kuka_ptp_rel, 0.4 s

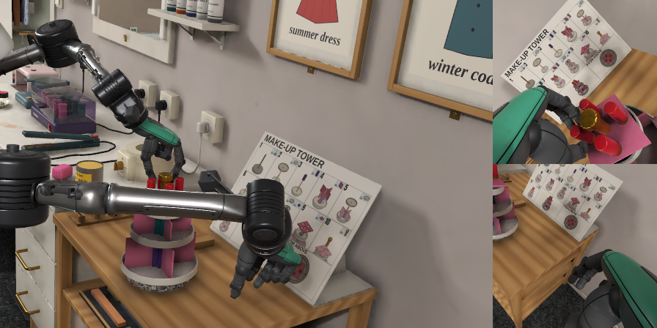R joints 129 68 -120 50 -39 82 129, 542 -506 952, -17 24 -95, 82 57 0, 38, tips 15 21 124, 23 74 125, 6 73 125, -10 40 66, -21 39 60. L joints 127 13 -100 100 73 -80 89, 521 -75 970, 5 2 -100, -100 1 -5, 22, tips 14 -27 124, 24 -64 125, 7 -65 125, -10 -42 57, -22 -41 51. Torso joints 168. Base. Camera 171 -1254 1432, 40 86 -32, 92 -38 11

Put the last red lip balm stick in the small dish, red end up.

R: GRIP(38.2)
L: PTP_REL {A1 0.53, A2 0.03, A3 0.81, A4 -0.53, A5 0.79, A6 -0.61, A7 -0.87}
L: GRIP(28.1)
L: SET_thumb({thumb_x 0.0, thumb_y -1.1, thumb_z 0.0})
L: SET_index({index_x 0.0, index_y -0.9, index_z 0.0})
L: SET_ring({ring_x 0.1, ring_y 0.6, ring_z 4.7})
L: SET_little({little_x 1.2, little_y 2.8, little_z 5.5})
